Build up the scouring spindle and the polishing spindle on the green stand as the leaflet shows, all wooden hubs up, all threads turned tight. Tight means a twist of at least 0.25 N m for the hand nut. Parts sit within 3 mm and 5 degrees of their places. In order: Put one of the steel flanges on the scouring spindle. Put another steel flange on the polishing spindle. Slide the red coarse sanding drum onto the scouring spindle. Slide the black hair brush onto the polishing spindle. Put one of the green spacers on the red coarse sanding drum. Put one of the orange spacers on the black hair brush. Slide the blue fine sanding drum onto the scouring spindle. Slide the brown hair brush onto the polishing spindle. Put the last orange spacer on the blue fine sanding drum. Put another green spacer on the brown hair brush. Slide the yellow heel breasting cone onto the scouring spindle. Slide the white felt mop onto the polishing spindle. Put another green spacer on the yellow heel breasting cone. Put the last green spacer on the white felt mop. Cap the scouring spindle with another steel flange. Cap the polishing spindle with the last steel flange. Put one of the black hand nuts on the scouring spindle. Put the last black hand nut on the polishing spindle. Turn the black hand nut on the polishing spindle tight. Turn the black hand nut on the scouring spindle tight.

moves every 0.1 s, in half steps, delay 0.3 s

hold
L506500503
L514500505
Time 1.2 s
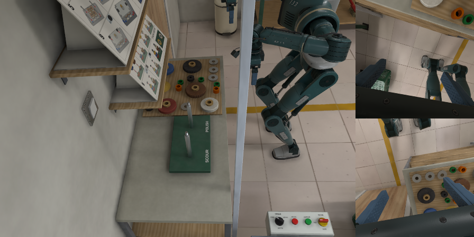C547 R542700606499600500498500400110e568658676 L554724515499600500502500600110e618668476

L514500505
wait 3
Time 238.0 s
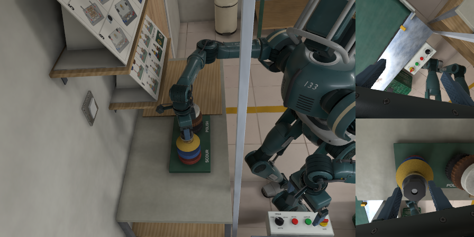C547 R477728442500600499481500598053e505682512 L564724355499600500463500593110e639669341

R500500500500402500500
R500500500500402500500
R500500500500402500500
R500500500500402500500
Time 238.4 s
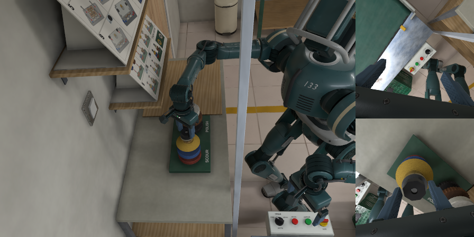C547 R477728442500600500422500562053e505683512 L564724355499600500463500593110e639669341

R500500500500402498500
R500500500500402498500
R500500500500404500500
R500500500500404500500
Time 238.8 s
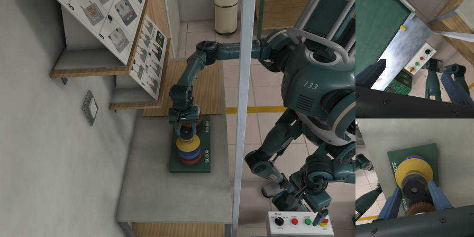C547 R477728442500600500400500493053e504684511 L564724355499600500463500593110e639669341

R500500500498402500500
R500500500498402500500
R500500500500402500500
R500500500500408500500
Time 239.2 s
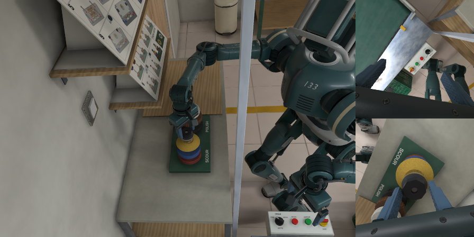C547 R477728442500600500431500428053e504684511 L564724355499600500463500593110e639669341

R500500500500444500500
R500500500500480500500
R500500500
R500500500500500500460
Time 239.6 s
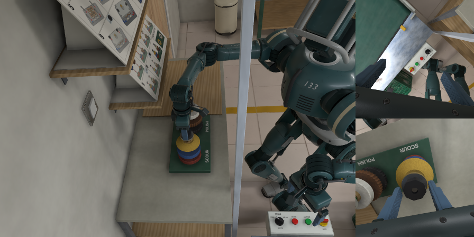C547 R477728442500600499492499400053e504685511 L564724355499600500463500593110e639669341

R500500500500502500460
R500500500500502500460
R500500500500500500460
R500500500500506500500
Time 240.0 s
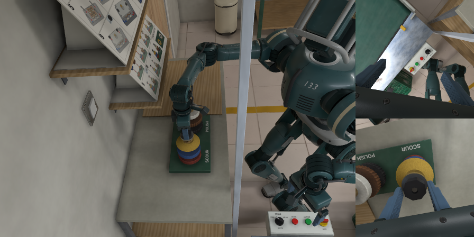C547 R477728442500600500496500400044e504685511 L564724355499600500463500593110e639669341

R500500500500544500500
R500500500502582500500
R500500500502600500500
R500500500502604500500
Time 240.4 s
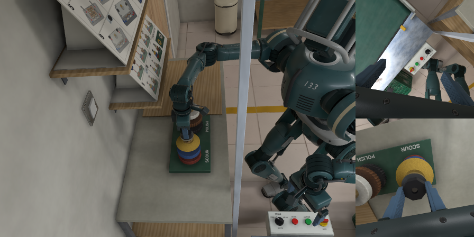C547 R477728442500600499489499401040e504685511 L564724355499600500463500593110e639669341

R500500500502604500500
R500500500502602500500
R500500500502602500500e502492500
R500500500502604500500
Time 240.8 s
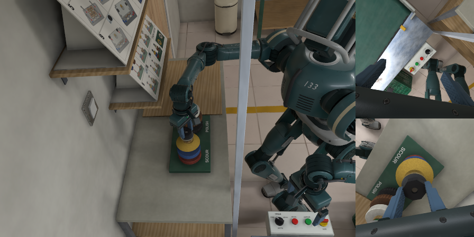C547 R477728442500600499425499434040e504685512 L564724355499600500463500593110e639669341

R500500500502604498500
R498500500502604498500
R498498500502604498500
R498498500502604500500
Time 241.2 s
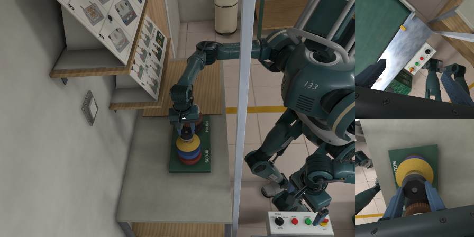C547 R477728442499600499400499506040e504684512 L564724355499600500463500593110e639669341

R498498500500604500500
R498498500500598500500
R498498500500562500500
R498498500500524500500
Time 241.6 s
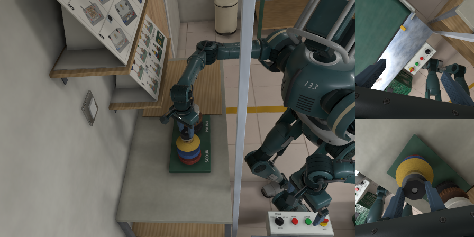C547 R477728442500600500433500574040e504683512 L564724355499600500463500593110e639669341

hold
hold
R498498500500504500518
hold
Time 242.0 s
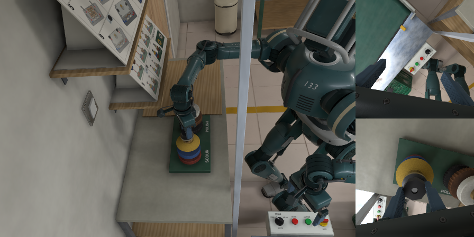C547 R477728442500600500463500593040e504683512 L564724355499600500463500593110e639669341

hold
R500500500
R500496500
R504478500
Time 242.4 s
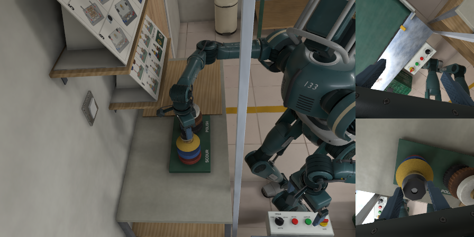C547 R477728442500600499464500593053e505683512 L564724355499600500463500593110e639669341

R514456499
R542444498
R571446496
R589462494e505472512
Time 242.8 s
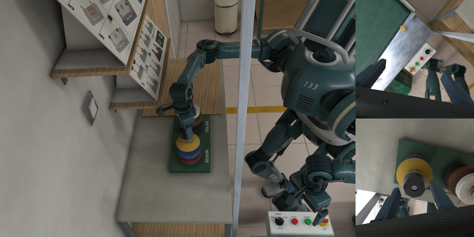C547 R477724442500600500465500594058e505682512 L564724355499600500463500593110e639669341

R597478493
R583492491
R561498493
R532502497
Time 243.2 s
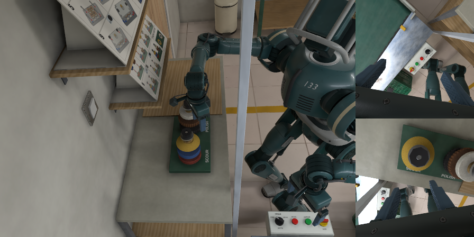C547 R494715441499600499465500594058e506676514 L564724355499600500463500593110e639669341

hold
hold
hold
hold
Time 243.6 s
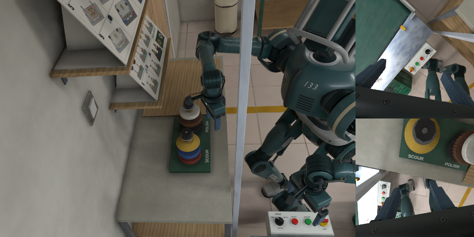C547 R504714440499600499465500594058e506674514 L564724355499600500463500593110e639669341

hold
hold
hold
hold
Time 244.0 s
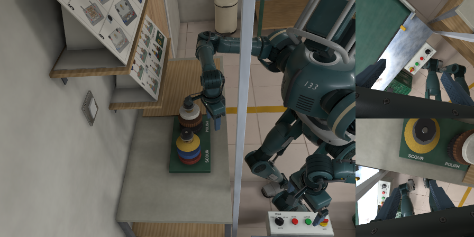C547 R504714440500600499465500594058e506674514 L564724355499600500463500593110e639669341

hold
hold
hold
hold
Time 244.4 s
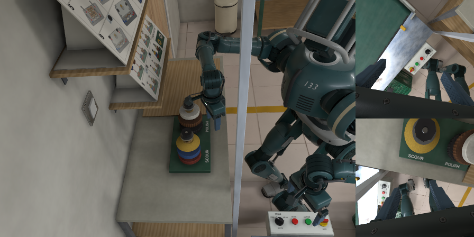C547 R504714440500600499465500594058e506674514 L564724355499600500463500593110e639669341

done
